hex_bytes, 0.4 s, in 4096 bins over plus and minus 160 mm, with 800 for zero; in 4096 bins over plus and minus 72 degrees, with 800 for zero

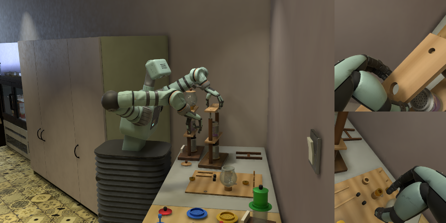R 120 432 1650, 0 99 12, 100 -1 9, 18, tips 13 18 104, 13 61 105, 5 37 62. L 252 371 1949, 0 100 0, -94 0 34, 52, tips 12 -7 104, 18 -72 105, 3 -72 105. Base. Camera 697, -1 20 98, 100 3 0

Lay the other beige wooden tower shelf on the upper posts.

800800800800800800C4C80080080080080080080080080080080884F7FF7FF807895800800800800800800800800800800800800
